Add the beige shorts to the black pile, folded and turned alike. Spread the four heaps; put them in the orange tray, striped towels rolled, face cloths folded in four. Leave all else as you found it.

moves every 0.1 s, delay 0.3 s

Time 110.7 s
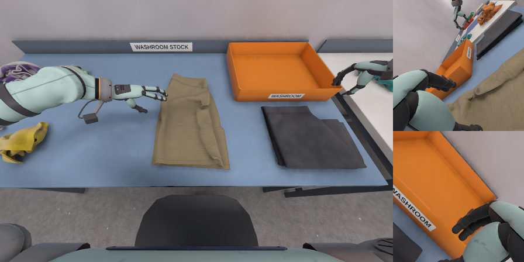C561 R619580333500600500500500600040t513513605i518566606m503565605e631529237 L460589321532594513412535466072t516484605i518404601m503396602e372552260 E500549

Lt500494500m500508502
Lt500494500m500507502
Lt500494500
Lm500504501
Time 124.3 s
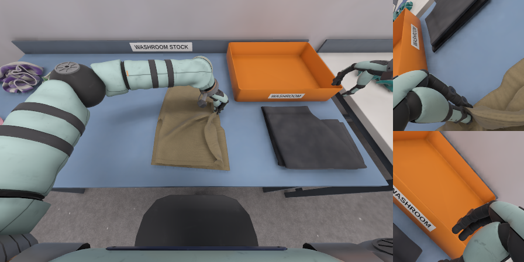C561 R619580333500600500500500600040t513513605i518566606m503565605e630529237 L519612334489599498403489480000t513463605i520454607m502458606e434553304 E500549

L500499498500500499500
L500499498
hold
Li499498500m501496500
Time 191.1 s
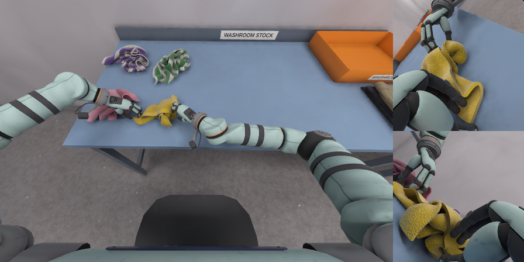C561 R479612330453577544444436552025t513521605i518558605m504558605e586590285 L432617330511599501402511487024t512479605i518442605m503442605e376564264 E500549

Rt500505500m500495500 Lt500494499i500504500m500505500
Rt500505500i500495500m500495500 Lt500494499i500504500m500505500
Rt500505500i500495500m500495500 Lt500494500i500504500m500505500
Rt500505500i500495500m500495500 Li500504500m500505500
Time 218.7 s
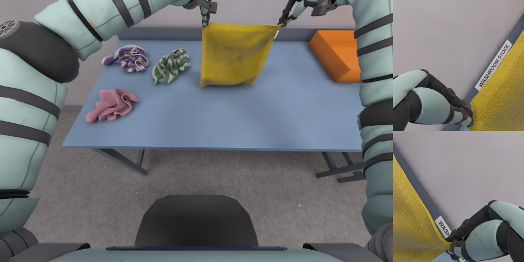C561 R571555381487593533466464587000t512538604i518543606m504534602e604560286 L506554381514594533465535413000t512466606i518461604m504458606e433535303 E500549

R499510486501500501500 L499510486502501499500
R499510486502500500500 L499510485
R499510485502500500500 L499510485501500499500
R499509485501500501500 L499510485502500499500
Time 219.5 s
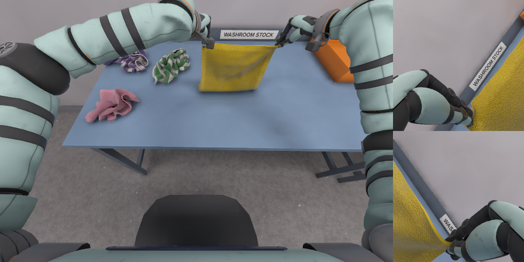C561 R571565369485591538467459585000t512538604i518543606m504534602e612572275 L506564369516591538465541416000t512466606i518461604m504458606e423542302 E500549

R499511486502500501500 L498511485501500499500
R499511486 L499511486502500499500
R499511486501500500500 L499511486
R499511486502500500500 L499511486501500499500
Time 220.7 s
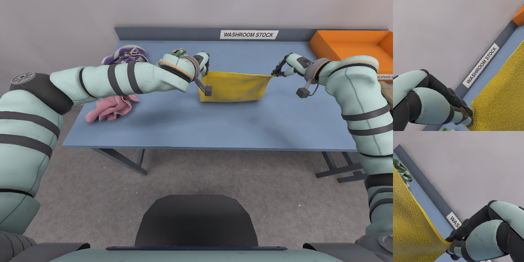C561 R571582352482587546468451581000t512538604i518542606m504534602e617587255 L506581352519587545467549419000t512466606i518461604m504458606e416555299 E500549

R499511486502500500500 L499511485502500499500
R499511486 L499511486
R499511486502500501500 L499511486502500500500
R499511486 L499511486502500500500
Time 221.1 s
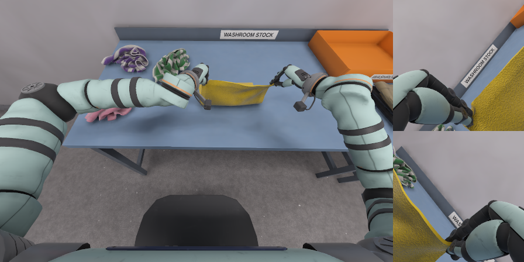C561 R571587346481586548469449580000t512538604i518542606m504534602e617592248 L506586346520586547467551420000t512466606i518461604m504458606e415560298 E500549

R499511486501500500500 L499511486502500499500
R498510486502500501500 L499511486
R499511486 L499511486501500499500
R499511486501500501500 L499510486502500499500e500511496
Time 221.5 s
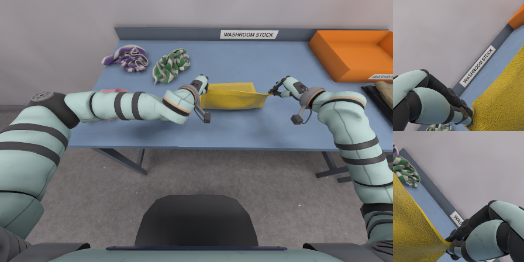C561 R571592340480584550469446578000t512538604i518542606m504534602e616597239 L506592340521585549468553422000t512466606i518461604m504457606e414566297 E500549

R499510486502500501500 L499511486502500499500e500510496
R499510486 L499511486502500499500e500512495
R499509488502499500500 L499509487502500499500e500512495
R500508489502500501500 L499508489502500499500e500511495
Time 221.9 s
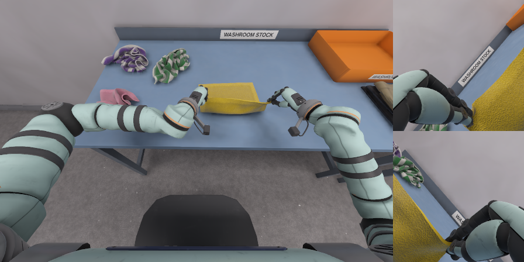C561 R570598334479583552470444577000t512538604i518542606m504534602e615600231 L506597334522583551468556423000t512466606i518461604m504457606e414572295 E500549

R500507489502500501500 L499508490e501509495
R499507490502500501500 L499508490502500499500e501509495
R499507490502500501500 L499507490503500499500e501510495
R499507490502500501500i496473483 L499507489e500510495
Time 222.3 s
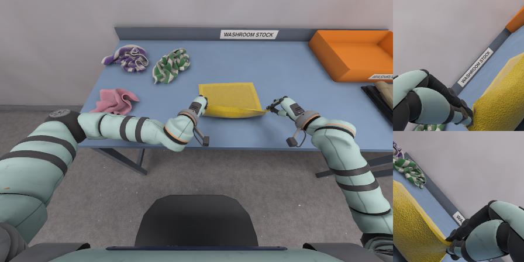C561 R571603329478581555471441575000t512538604i518542606m504534602e613603223 L506602329523581554469558425000t512466606i518461604m504457606e414577292 E500549

R499507490502500501500 L499507489502500499500e501509495
R499507489502500500500 L499507490502500499500
R499507489502500500500 L499507490502500499500
R499507490502500501500 L499507490502500499500
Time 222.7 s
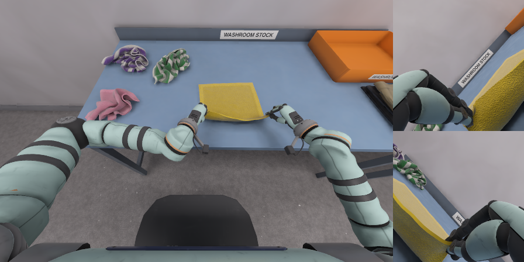C561 R571607325477579557471438573000t512538604i518542606m504534602e611604216 L506606325524579556470561427000t512466606i518461604m504457606e414582290 E500549

R499506491 L499505491
R500504492 L499503492
R500502493 L499503492
R499502493e497501494 L500503492
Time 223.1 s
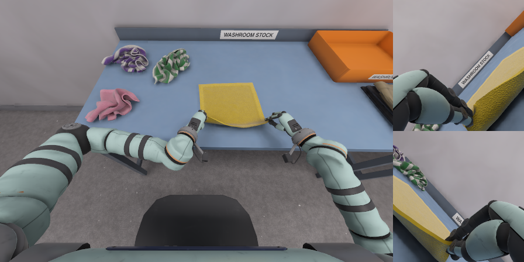C561 R570610321476577560472436571000t512538604i518542606m504534602e610604210 L506610321525577558471563428000t512466606i518461604m504457606e414586288 E500549

R499502493e497501493 L499502493
R499502493e499499494 L499502493
R499502492e500498494 L499502492
R499502493e500498494 L499502493
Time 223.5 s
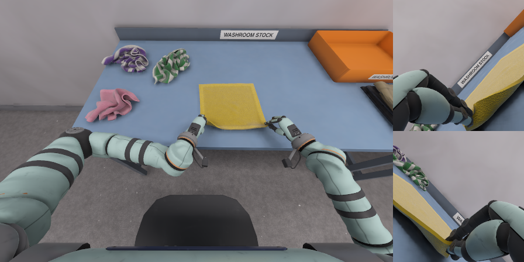C561 R570613318476577560472436571000t512538604i518542606m504534602e609604206 L506612318525577559471564429000t512466606i518461604m504457606e414589286 E500549

R499500496e500499497 L500501496
Re500500499
L499499499
R500499499
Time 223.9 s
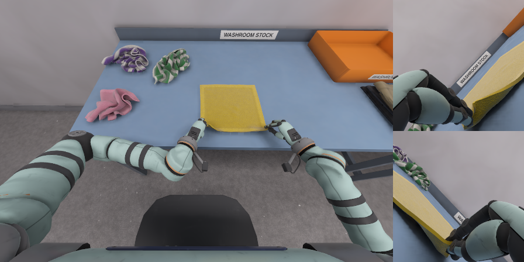C561 R570614315476577560472436571000t512538604i518542606m504534602e609603203 L506613315525577559471564429000t512466606i518461604m504457606e414591285 E500549

hold
hold
R499498499
Rt506532480i496476486m501495496 Lt507459476i498519488m500512492
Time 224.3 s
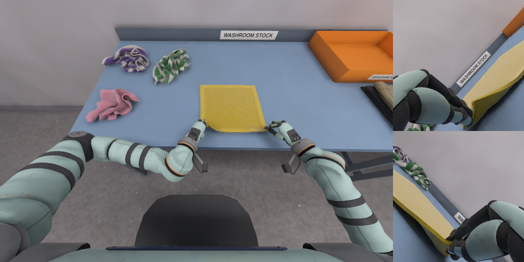C561 R571615315476577560472436571000t512538604i518542606m504534602e609603203 L506614315525577559471564429000t512466606i518461604m504457606e414591285 E500549

Rt503514492i498492496m500505500 Lt503476489i499505496m500502496
Rt501492499i499508499m499518503 Lt501501498i501489500m499490499
Rt501484501i499516501m500520503 Lt501512499i501484502m499487500
Rt501481501i500514499m499517503 Lt500519499i500484501m499489500
Rt501483501i500511499m500513502 Lt500516500i500490501
Rt500494500m500508500 Lt500506500m500498500
Rt500500501i500503499m501506500
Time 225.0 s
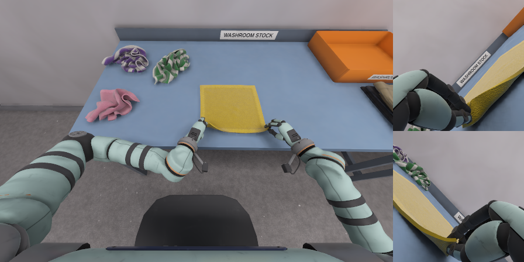C561 R570615315476577560472436571002t512534603i518550606m503546604e609603203 L506614315525577559471564429001t513465604i518453604m504449605e414591285 E500549

Rt500503500m501504500
Rt500502500i499499499 Lt500499500
Ri499497500m500501501
Ri499496500
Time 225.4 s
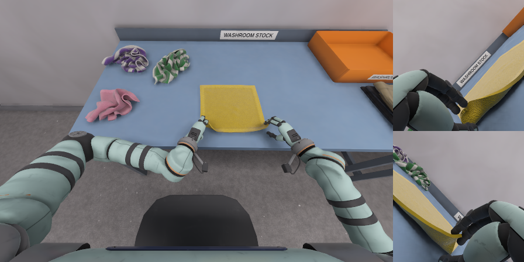C561 R570615315476577560472436571028t513520604i518561605m503558605e609603203 L506614315525577559471564429023t513479604i518443605m503443605e414591285 E500549

Ri500495501m500500501
Ri500495500
Ri500495500m500500501
Ri500495500
hold
Rm500501500
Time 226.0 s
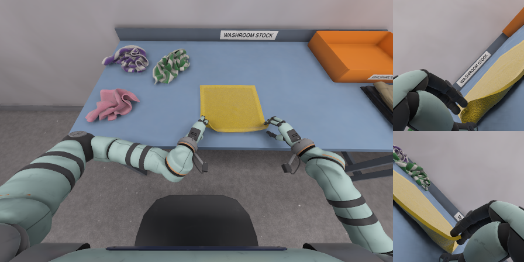C561 R570615315476577560472436571024t513522604i518558605m504558606e609603203 L506614315525577559471564429022t513478604i518443605m503443605e414591285 E500549

Rm500500499
hold
R500497497 L498497497
R502496494i500502500m500499500 L497495494
R503495492 L496494492
R503494492 L495494492e498500500
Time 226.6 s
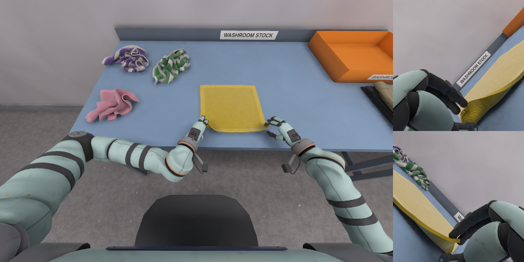C561 R570614315476577560472436571022t513522604i518554605m504558605e609603203 L506613315525577559471564429022t513478604i518443605m503443605e414591285 E500549

R503495493 L495494493e498499500
R503495493 L496494494e498500498
R502491497498500499500 L496491498498499501500e499497501
R501486503494500497500 L496486503494499503500
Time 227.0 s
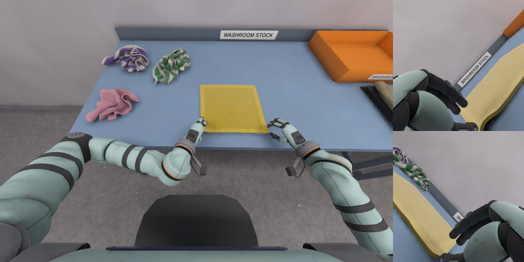C561 R572613312476577560472436571022t513522604i518556605m504557605e610600200 L504611312525577559471564429022t513478604i518443605m503443605e413591284 E500549

R501483507491501496500 L497484507491499503500
R502481508490501496500 L497483508491499503500
R501481507490501497500 L497482507491499504500
R501482507491501497500 L497482507491499504500
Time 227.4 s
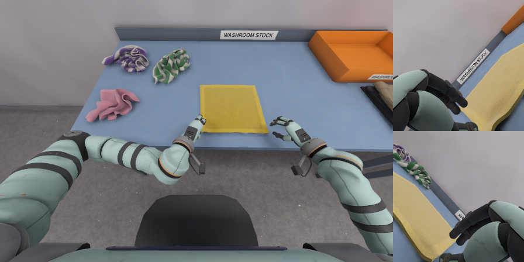C561 R573609312478581555471441575022t513522604i518556605m504557605e612599201 L503607312522581554470558424022t513478604i518443605m503443605e412590285 E500549

R501481507491501496500e516486530 L497483507491499504500e505487510
R501481507491501496500e516482530 L497483507491499504500e506486511
R501487505494501497500 L498488504493499502500e504491507
R500494501 L499494501
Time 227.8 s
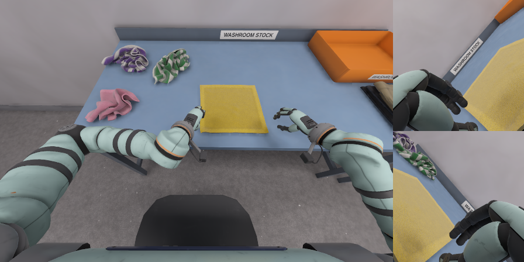C561 R574602315483589542469455584022t513522604i518556605m504557605e619595212 L502600315517589542468545417022t513478604i518443605m503443605e414586288 E500549

hold
R499498498500500500500
Rt500499500i500502500m500501500 Lt500501500i500499500m500499500
R497501506497502500500t500493500i500507500m500507500 L501501506498498501500t500507500i500493500m500493500
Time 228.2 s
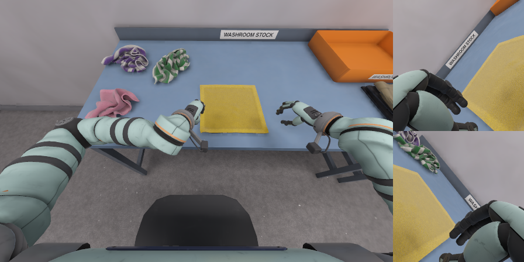C561 R575598316487593536469462587022t513522604i518556605m504557605e624589220 L501597317514593534468537413022t513478604i518443605m503443605e415582290 E500549

R494504515494505499500t500490500i500510500m500510500 L503504515494494501500t500510500i500490500m500490500
R494505520492507498500 L504505520492493501500
R494505521492508498500 L504505520492493501500
R493504521493508498500 L504505520492493502500
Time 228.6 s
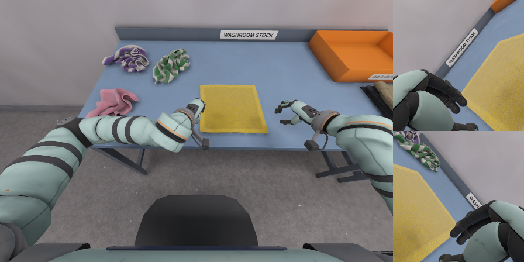C561 R574599319488594533471465589029t513519604i518560605m504560605e624589223 L502598319512594532470535411029t513481604i518440605m503440605e416582291 E500549

R493504520493507499500 L504505520492493502500
R493504519492507499500 L505505519493492501500
R494505520492508498500 L505505519493492501500e515493506
R494505521492507498500 L504505520492493501500
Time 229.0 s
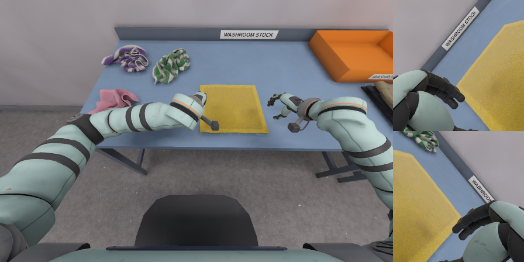C561 R572602328494597522481477595042t513512604i518566605m504567605e623588238 L504601328506598521479521405042t513488604i518433605m503433605e422582293 E500549

R493505520492507499500 L504506520492493501500
R493505520492507499500 L504506520493493501500
R494505520493507499500 L504505520493493501500
R495505514495505499500 L503506514495495501500
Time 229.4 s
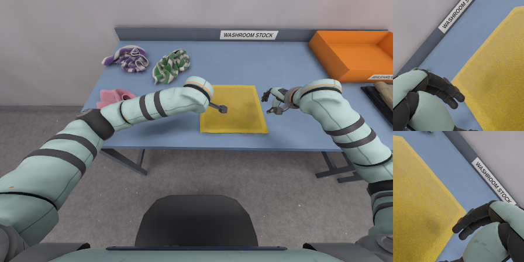C561 R570606337498600509492490599042t513512604i518567605m504567605e618587253 L506604337502600508491509401042t513488604i518433605m503433605e429579296 E500549

R497507506 L501507506
R497508502 L500508502
R498508501 L500509501
R498508502 L500509502
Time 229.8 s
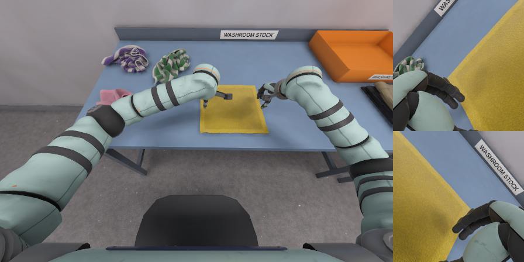C561 R568609344499600500500500600042t513512604i518567605m504567605e612586264 L508608344500600499499499400042t513488604i518433605m503433605e437577297 E500549

R498509502 L501509502
R498508501 L500507501
R499505500 L499505500
R499504499 L499505499
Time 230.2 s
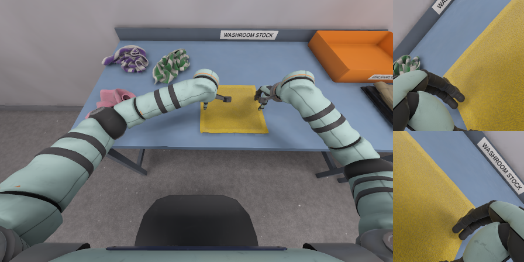C561 R567613346499600500500500600042t513512604i518567605m504567605e611588265 L508613346500600500499500400042t513488604i518433605m503433605e438579297 E500549

R499505499 L499505498
R499503499 L499503499
hold
hold
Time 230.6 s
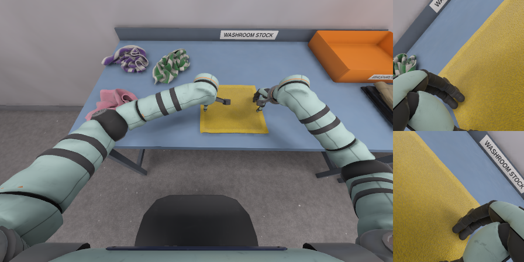C561 R567617346499600500500500600042t513512604i518567605m504567605e610590264 L508616346500600500499500400042t513488604i518433605m503433605e438580296 E500549

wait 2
Rt500504500i500496500m500497500 Lt500496500i500504500m500504500
Rt500505500i500495500m500496500 Lt500494500i500505500m500505500
Li500505500
Rt500505500i500495500m500496500 Lt500495500i500505500m500505500
Ri500495500m500496500 Lt500496500i500505500m500505500
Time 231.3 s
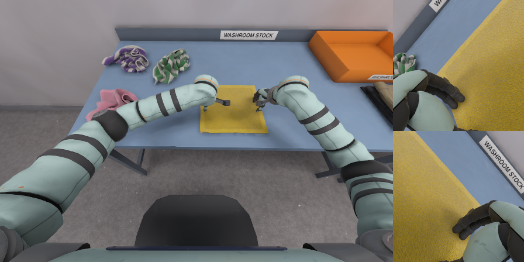C561 R567617347500600501500499600041t513513604i518566605m504566605e610591264 L508617347500600500499500400040t513487604i518435605m503435605e438581296 E500549

Rt500504500i500495500m500496501 Lt500496500i500505500
Rt500504500i500495500m500496501 Lt500496500i500505500m500505500
Rt500504500i500495500m500496501 Lt500496500i500505500m500505500
Rt500504500i500495500m500495500 Lt500496500i500505500
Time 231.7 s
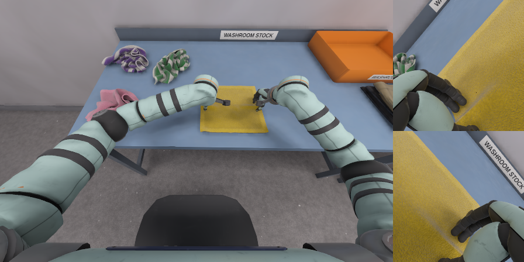C561 R567617347499600501500499600032t512516604i518561605m504561605e610591264 L508617347500600500499500400028t513482604i518441605m503441605e438581296 E500549

Rt500504500i500495500m500495500 Lt500495500i500506500m500505500
Rt500505500i500494500m500495500 Li500506500m500505500
Rt500505500i500494500m500496500 Lt500495500i500506500
Rt500505500i500494500m500496501 Lt500495500i500506500m500505500
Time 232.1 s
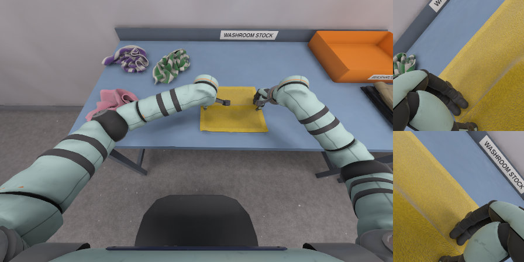C561 R567617347499600501500499600024t512519605i518556605m504556605e610591264 L508617347500600500499500400019t513478605i518446606m503446605e438581296 E500549

Rt500505500i500494500m500496501 Lt500495500i500506500m500505500
Rt501505500i500494500m500496501 Lt500494499i500507499m500505500
R500502499t501506500i500493500m500495500 Lt500494500i500507499m500505500
Rt500506500i500493499m500495500 Lt500493500i500508498m500506500
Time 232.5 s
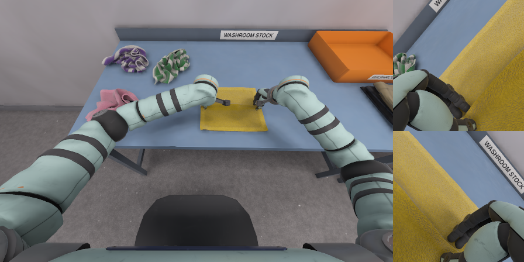C561 R567617347499600501500499600014t512524605i518550606m504551605e610591264 L508617347500600500499500400009t513473605i518452606m503451605e438581296 E500549

Rt500507500i500492498m500495500 Lt500498500m500506500
Rt500503499i500493498m500495500 Lt500498499i499503499m500507499
Rm500494500 Lt500490497i499505498m500503498
Rt501516495i499491497m500496498 Lt502473491i497514494m501507496
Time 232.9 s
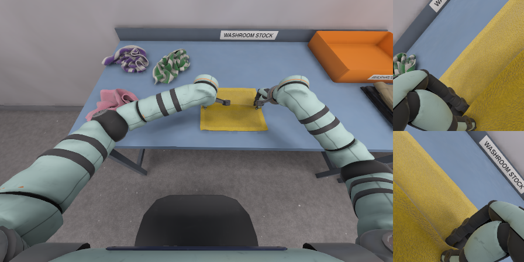C561 R567617347499600501500499600007t512526605i518545606m504546606e610590264 L508617347500600500499500400004t513472606i519456606m503456606e438581296 E500549

Rt503531488i497483492m500492495 Lt504461481i496523488m501510493
Rt506543477i496476485m501488492 Lt506456474i495526484m501514491
Rt506543475i496475484m501487492 Lt505456474
hold
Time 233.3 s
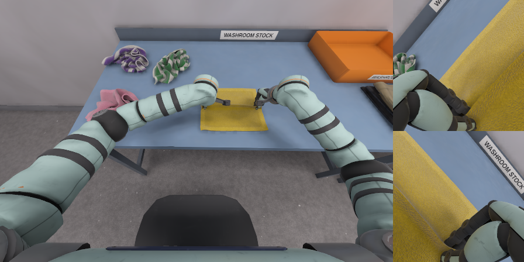C561 R567617347500600500500500600003t512526605i518540605m503543606e610590264 L508617347500600500499500400001t513472606i519459605m503458606e438581296 E500549

hold
Lm500514491
hold
hold
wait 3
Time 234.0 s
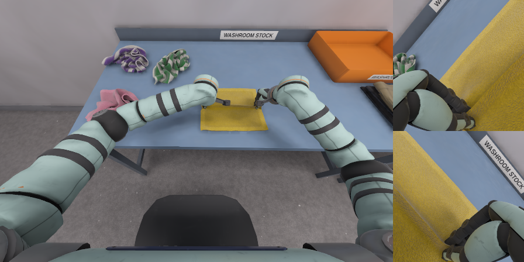C561 R567617347500600500500500600000t513529605i518541605m504543605e610590264 L508617347500600500499500400000t513470606i518458605m504458606e438581296 E500549

hold
hold
Li495528483
hold
hold
hold
Ri496474484
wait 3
R499496499 L499494500
R499491500 L499488500
R499487500 L499486500
R499485499e498498505 L499485499
R499484499 L499485499
R499485500 L499485500
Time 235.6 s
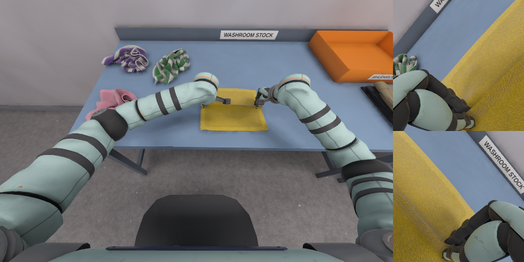C561 R567616346500600500500500600000t513530605i518541605m504543605e610590265 L508615346500600500499500400000t513470606i518458606m504458605e438580296 E500549

R500485501 L499485500
R500485500 L499486500
R499485499 L499486500
R499485500 L499485499
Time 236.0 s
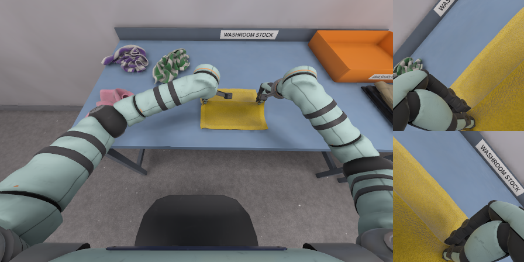C561 R567609347499600500500500600000t512530605i518541605m504543605e610588266 L508608347500600500499500400000t513470606i518458606m504458605e438577297 E500549

R499485500 L499485499e501490504
R499486501 L499486501
R499486506502500500500 L499487507502500500500
R500487511504499500500 L499487512504501500500
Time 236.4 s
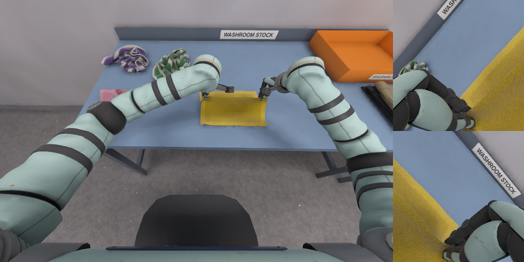C561 R567603347499600500500500600000t512530605i518541605m504543605e611584268 L508602347500600500499500400000t513470606i518458606m504458605e439574298 E500549

R499487514505499500500 L499487514505501499500
R499487514505499500500 L499487514505501499500
R500487514505499500500 L499488514505502500500
R499487514506499500500 L499488514505502500500
